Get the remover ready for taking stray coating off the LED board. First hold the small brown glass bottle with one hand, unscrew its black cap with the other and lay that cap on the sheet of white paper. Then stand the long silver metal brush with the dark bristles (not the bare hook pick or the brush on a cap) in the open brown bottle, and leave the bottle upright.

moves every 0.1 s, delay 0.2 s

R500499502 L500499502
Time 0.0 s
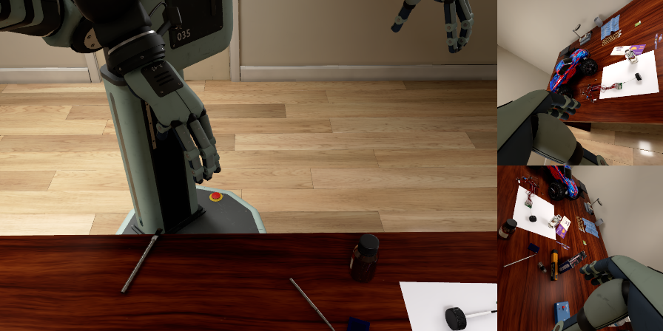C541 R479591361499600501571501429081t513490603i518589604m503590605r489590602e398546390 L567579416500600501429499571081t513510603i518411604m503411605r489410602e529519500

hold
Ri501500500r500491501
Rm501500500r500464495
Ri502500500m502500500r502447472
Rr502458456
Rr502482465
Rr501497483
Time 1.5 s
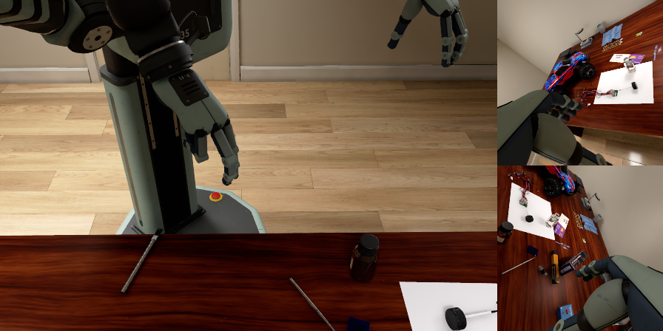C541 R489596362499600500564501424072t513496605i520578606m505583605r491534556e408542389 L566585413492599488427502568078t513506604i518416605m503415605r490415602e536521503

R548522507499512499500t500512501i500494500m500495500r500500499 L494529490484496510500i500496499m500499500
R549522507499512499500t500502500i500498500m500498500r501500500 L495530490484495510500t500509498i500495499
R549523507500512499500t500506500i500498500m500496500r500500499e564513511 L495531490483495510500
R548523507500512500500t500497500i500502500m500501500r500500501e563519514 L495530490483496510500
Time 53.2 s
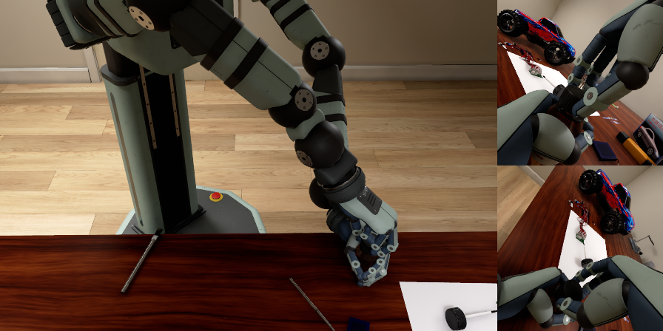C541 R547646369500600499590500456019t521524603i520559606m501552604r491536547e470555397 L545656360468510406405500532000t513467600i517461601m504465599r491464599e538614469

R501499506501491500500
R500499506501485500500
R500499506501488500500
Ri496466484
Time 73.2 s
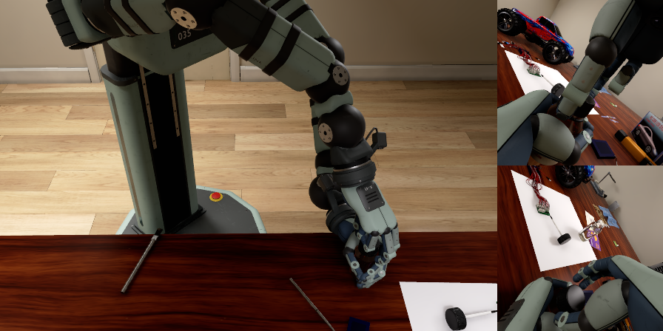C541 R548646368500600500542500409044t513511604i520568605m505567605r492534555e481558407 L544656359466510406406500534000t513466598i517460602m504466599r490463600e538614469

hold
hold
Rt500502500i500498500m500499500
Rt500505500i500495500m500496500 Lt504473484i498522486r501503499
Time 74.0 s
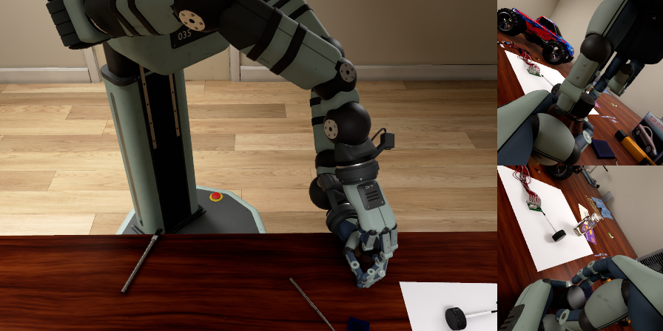C541 R548646368500600500536500407036t513515604i520563605m505564605r492534555e483560409 L545656359466510406406500534000t513466598i517460602m504466599r490463600e538614469

Rt500499500i500495500m500496500
Ri500495500m500496501
Ri500495500m500496501
Ri500495500m500495500
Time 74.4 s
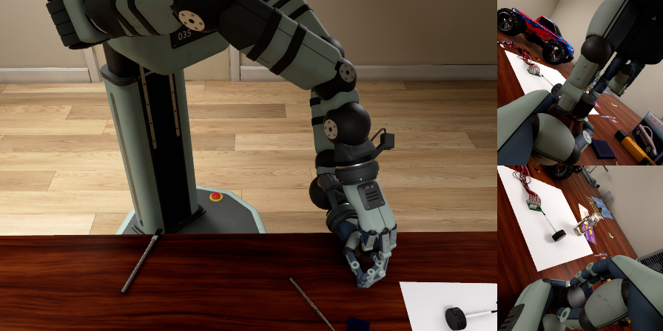C541 R548646368500600500536500407030t513516605i520557605m505559605r492534555e483560409 L545656359466510406406500534000t513466598i517460602m504466599r490463600e538614469

Ri500500499m500494500
Rt500510498i499495498m500495498
Rt502531490i498485494m499487493r500500498
Rt504539484i497480493m499482490
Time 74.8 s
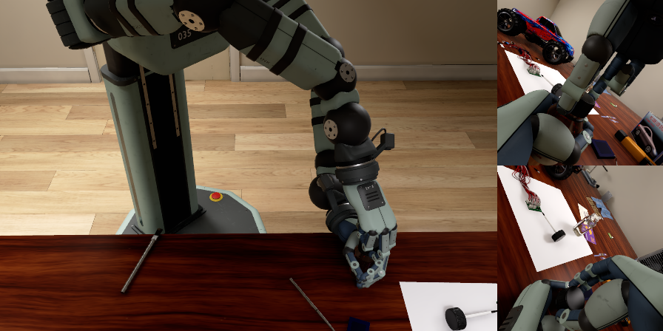C541 R548646368500600500536500407028t513515605i520555605m505555606r492534555e483560409 L544656359467510406406500534000t513466598i517460602m504466599r490463600e538614469

Rr500500497
Ri496480492m500482491
Rt504537484r500500498
Rt505539482i498478490m501480490r500500498
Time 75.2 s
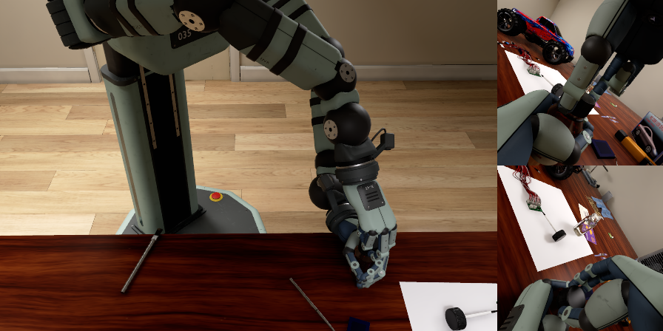C541 R548646368500600500536500407023t513519604i520553605m504554605r492534553e483560409 L544656359467510406406500534000t513466598i517460602m504466599r490463600e538614469

Rt507544477i501475488m502478488r500500498
Rt508547473i498473487m501476487r500500498
Rt507548472m498475486r500500498
Rr500501498
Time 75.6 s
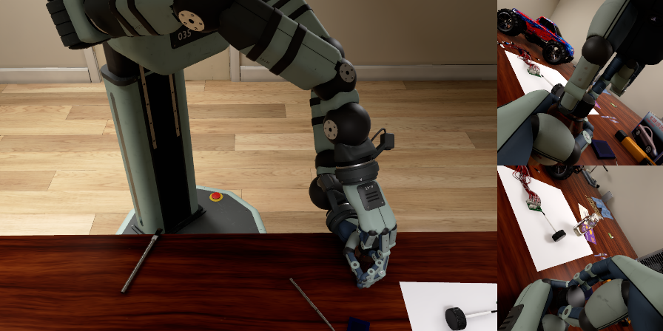C541 R548646368500600500536500407023t513518604i520553605m506554605r492534550e483560409 L545656359467510406406500534000t513466598i517460602m504466599r490463600e538614469

Rm499475485
hold
Rt507548471r500501499
hold
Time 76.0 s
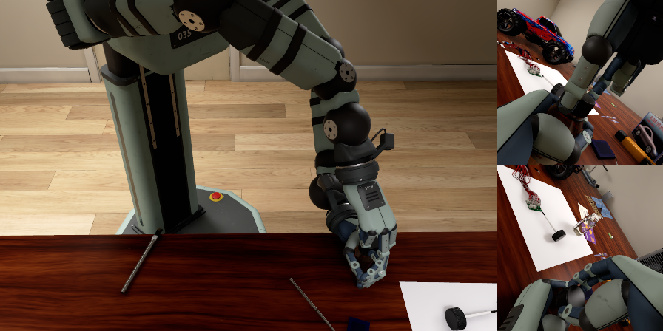C541 R548646368500600500536500407022t513519604i521552605m505554605r492535548e483560409 L545656359467510406406500533000t513466598i517460602m504466599r490463600e538614469

hold
R498499501500492500500
R497499501500485500500
R497499500500482500500
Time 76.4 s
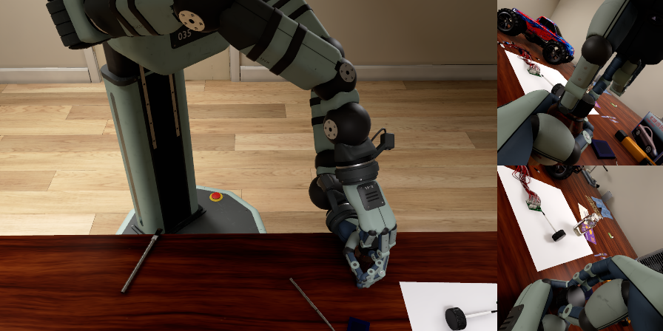C541 R548646368500600500537500407022t513519604i521553605m505554605r492536547e483560409 L545656359467510406406500534000t513466598i517460602m504466599r490463600e538614469

R497499500500481500500i494473486r500501499
R497499500500480500500
R497499500500482500500t500547471i494472485m499477486
R498498501500488500500
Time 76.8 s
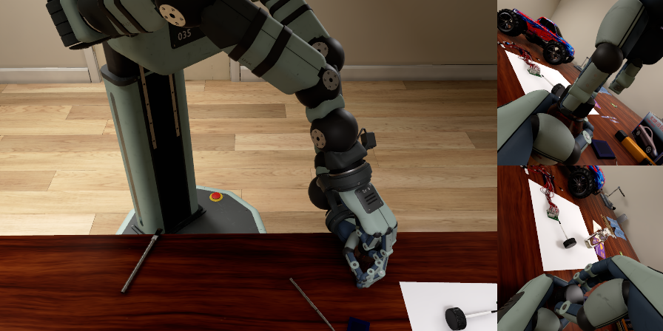C541 R547646368500600500560500420022t520519604i521554606m504553605r492536547e478556404 L544656359467510406406500533000t513466598i517461602m504466599r490463600e538614468

Rt495546472i495471485
hold
hold
R499499501500492500500t493546473m499478487
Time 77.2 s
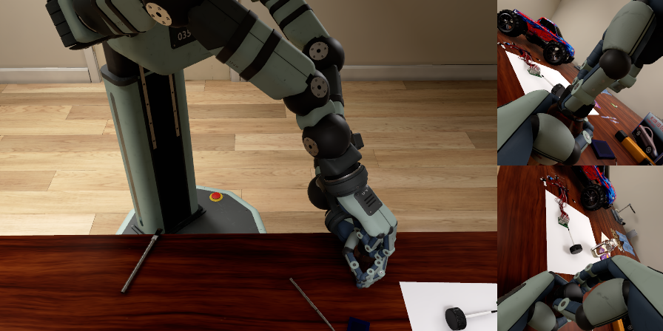C541 R547646368500600500570499429021t523520604i520555606m505552605r492537546e475555402 L544656359468510406405500533000t513466598i517460602m504466599r490463600e538614468

R499499501500484500500
R498499500500481500500t492546472m499479487
R498499500500481500500
R498499501500487501500t490545473m500479487
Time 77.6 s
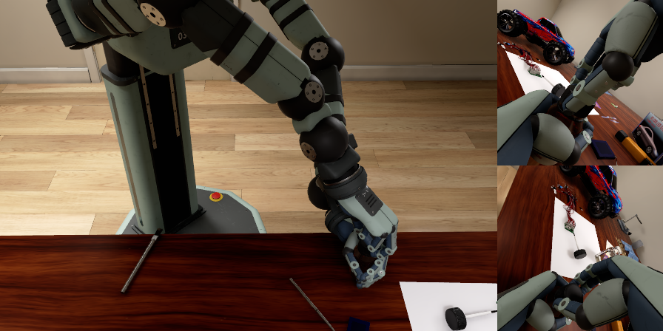C541 R547646368501600499580499440020t524521603i520555606m504552605r492537546e473554400 L544656359468510406405500533000t513466598i517460602m504466599r490463600e538614468

hold
hold
R499498501500499500500
hold
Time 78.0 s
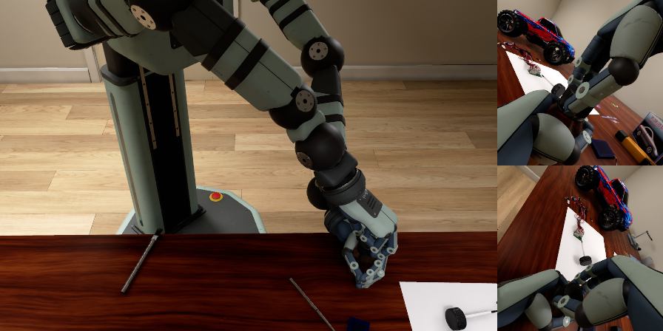C541 R547646368500600499587500451019t526522603i519555606m503551605r492537546e471554398 L544656359468510406405500532000t513466598i517460602m504465599r490463600e538614468

R498499501500498500500
R498499500500491500500
R498500498500484501500t488544473m500479487
R498500497500481501500
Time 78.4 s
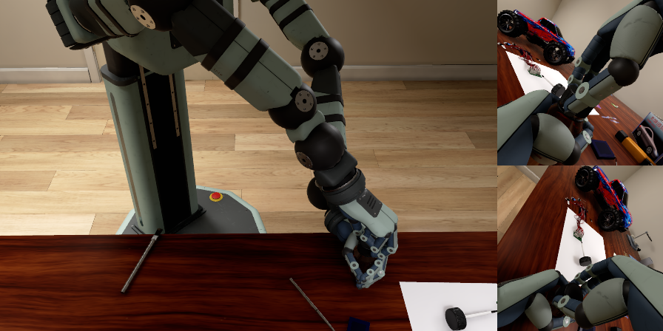C541 R547646368501600499588499452018t526522603i519555606m503551605r492537546e471554398 L544656359468510406405500532000t513466598i517460602m504465599r490463600e538614468

R498499497500481500500 Li498523485r500502499
R498499498500487500500
Rt483542473i496470484m499483488
Lr500500501
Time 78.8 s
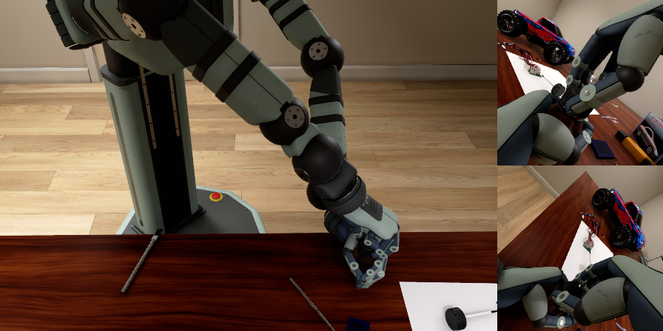C541 R547646366501600499597499475015t532524602i519555606m504548604r492537546e469556395 L544656359468510406405500532000t513466598i517461602m504465599r490464600e537614468

hold
R498499501501497501500t482541474i495471485m499484489
R498499501501493501500 Lr501500500
R499499501501489501500
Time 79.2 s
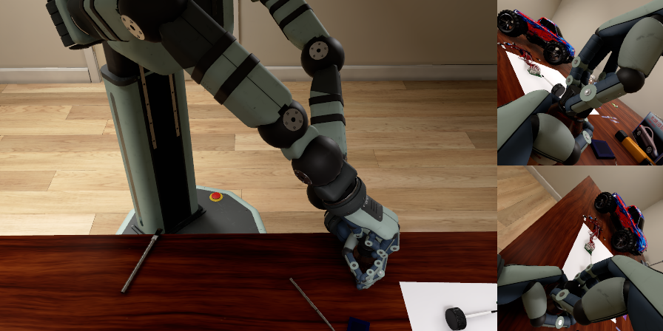C541 R547646366501600499597499476014t534525601i520555606m505548604r492537546e469557395 L544656359468511406405500532000t513466598i517461602m504465599r490462601e538613468

R498499500500491500500
R498499501500495500500 Lr501504497
R498498501
hold
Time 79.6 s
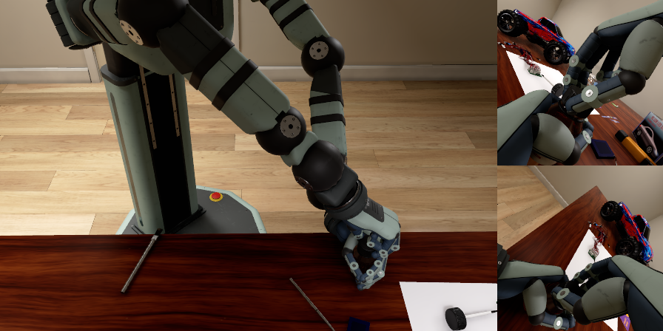C541 R547646366501600499599499486011t534527601i521555606m504547604r492537546e468558394 L544656359468511406405500532000t513466598i517460602m504465599r490461602e538613468

R498498501501498501500
R499499502501495501500 Lr499500500
R499499503501493501500
hold
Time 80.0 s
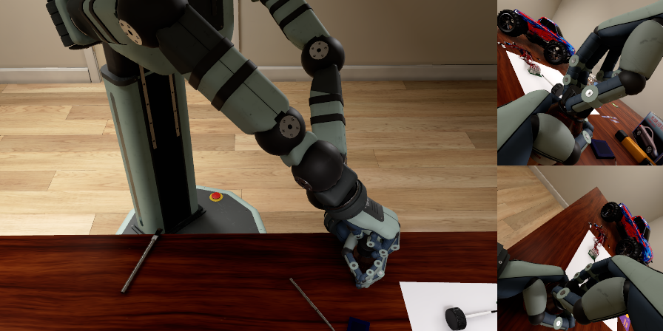C541 R547646366501600499599499487011t534527600i521555606m504547604r492537546e468558394 L544656359468511406405499532000t513466598i517460602m504465599r491464600e538613468

R498498503 Lr501502499
hold
hold
R499498504501496501500 Lr500501500
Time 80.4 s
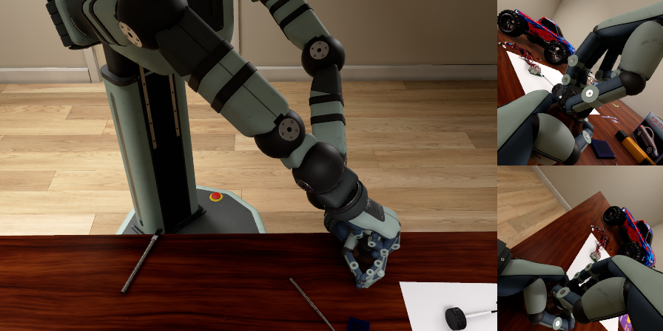C541 R547646366501600499600498491011t535527600i521555606m504546604r492537546e468559393 L544656359468511406405499532000t513465598i517460602m504465599r490463600e538613468

R499499506501495502500
hold
R499498505502497501500
Rt481542473i491465483m499479487
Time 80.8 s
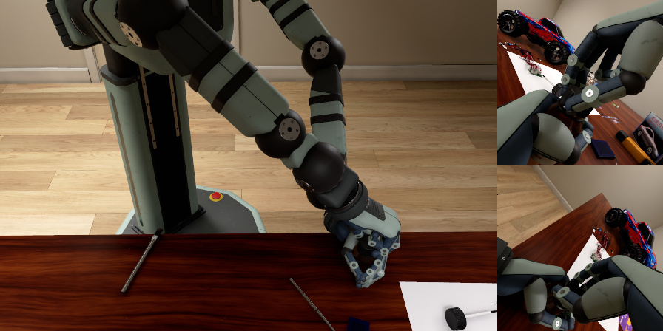C541 R547646367501600498600499493010t535528600i521555606m504546604r492537546e468559393 L544656359469511406405499532000t513465598i517460602m504465599r490463600e538613468

hold
Rt487540474i491465484m500478485
R498499507502496501500t487541472i490464482m500476483
R498499508502495502500
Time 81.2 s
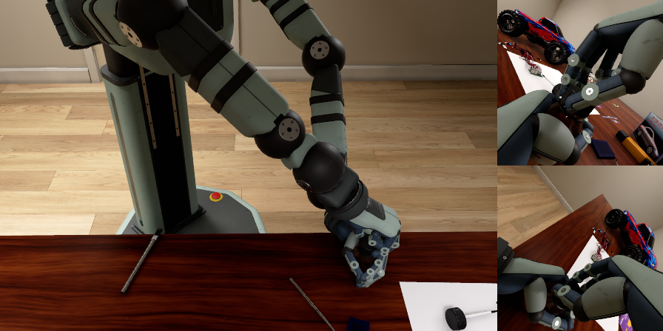C541 R548646367501600498600499494008t536530600i523555607m503546605r492537546e468559393 L544656359468511406405499532000t513465598i517460602m504465599r490463600e538613468

R498499508502496502500t486540473i491463481
hold
R497501507t488519486i491468482m499481485 Lt506474485i498521487r501503498
Rt491510494i492470484m499484488
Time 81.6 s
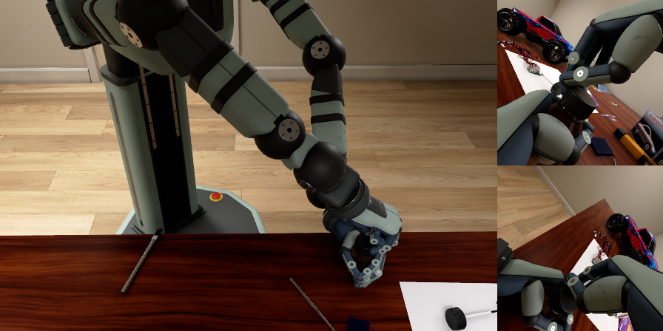C541 R548646367502600497600498498000t529556589i520546606m504538602r492537546e468559393 L543656359467510406406500533000t512466598i517461602m504465599r490462601e538613469

Rt493510495i494475487
Rt491500502i497485492m500497496r500499502
Rt487472513i501510500m501521503r500499504 Li498521486r500502499
Rt488454514i503529500m501536504r500498508
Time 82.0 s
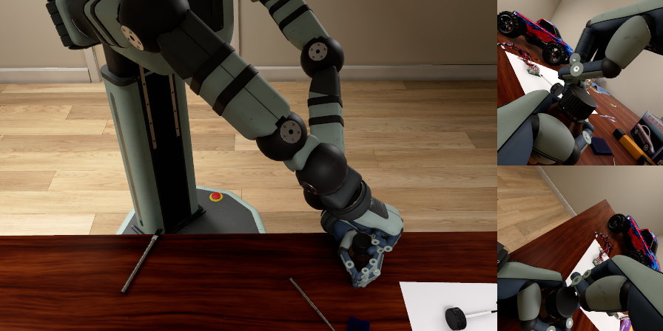C541 R548646367502600498600498499000t529555591i519544606m504535602r492536546e469560393 L543656359468510406405501532000t513466598i517461602m504465599r491462600e537614468

Rt489451512i501524499m501533503
Rt486450507i500521499m501524500
Rt487448501m501510499r500500502
Rt486446498i499503500m500503500
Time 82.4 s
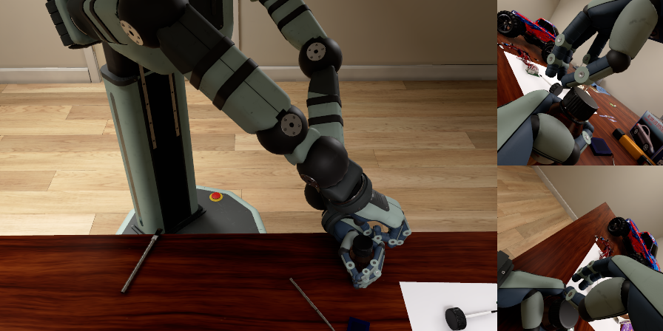C541 R549644370502600499600498500020t521537600i521570606m505570606r492534554e469559394 L543656359467510406406501533000t512466598i517461602m504465599r490462600e537614468

Rt488444494
Rt488448492
hold
Rt489453490
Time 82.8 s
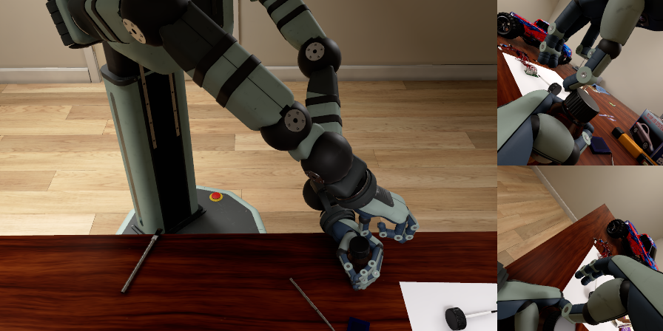C541 R551643370503600499600497500040t516524605i520576606m505576605r492534555e469558394 L542656358468511406406503533000t512466598i517462602m504465599r490460600e536614468

Rt492454490
Rt490456490
Rt494456491
Rt491458491
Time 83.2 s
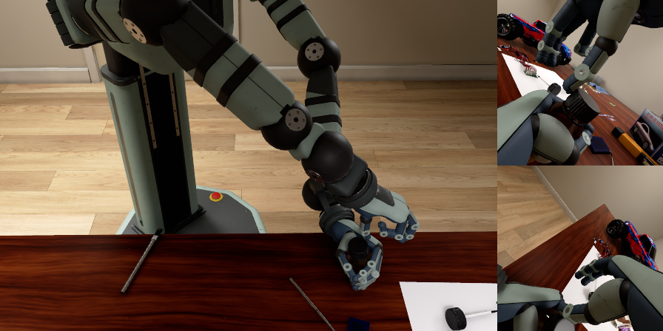C541 R551643370503600499600497500042t514521606i520575606m505576605r492534555e469558394 L542656358468512406406504533000t512466598i517462601m504465599r490460600e536614467

Rt497458492
Rt495458493
Rt497458494
R487511496t494458494
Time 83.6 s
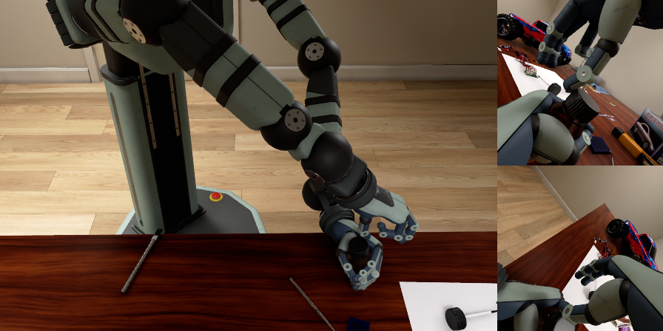C541 R551643370503600499600497500040t516523604i520575606m505576605r492534555e469558394 L542656358468512406406503533000t512466598i517462601m504465599r490460600e536614467

R487509496t496459495
R487501496t498460495
R488493496t498462496
R490483496t498463496
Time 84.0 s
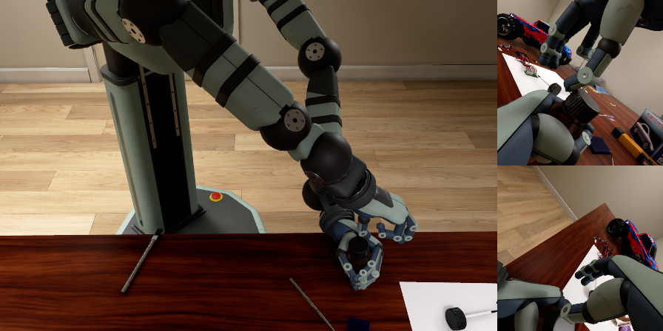C541 R550643370502600499600498500039t517525604i520575606m505576605r492534555e469558394 L541656358468512406406503533000t512466598i517462601m504465599r490460600e536614467

R497477500t497494499
R499485501t498509503
R500494501t499512504 L499499502
Rt498509502
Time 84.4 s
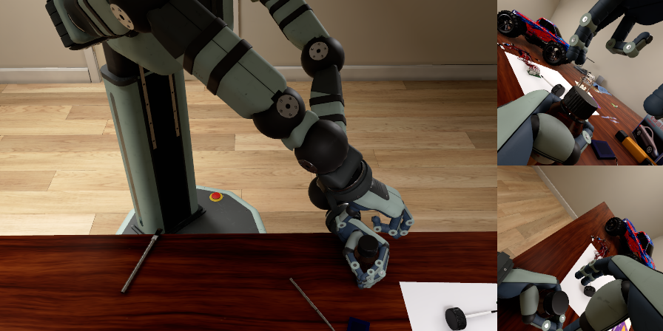C541 R547636368500600500600500499071t514492602i520575606m505576605r492534555e466553394 L545656359467510406406500533000t513465598i517461602m504465599r490462600e538614468

Lt505474485r500501500
Rt499502500
hold
Ri500501500m500499500
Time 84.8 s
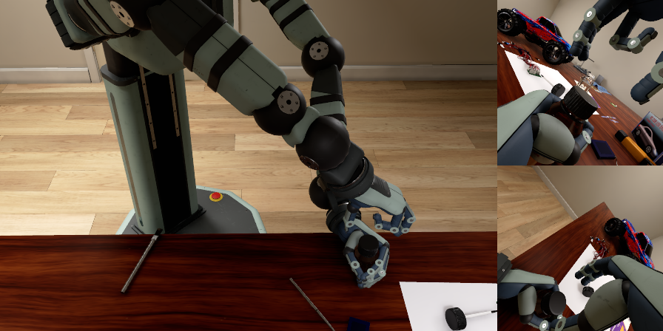C541 R547636368500600500600500499060t513503605i520575606m505576605r492534555e466553395 L545656359467510406406500534000t513465598i517461602m504465599r490462600e538614469

Rt500497500i498504500m500489497 Lr501503499
Rt500492500i496509500m499471484
Rt500488499i494511498m500466469
Rt500490499i495508498m501475466
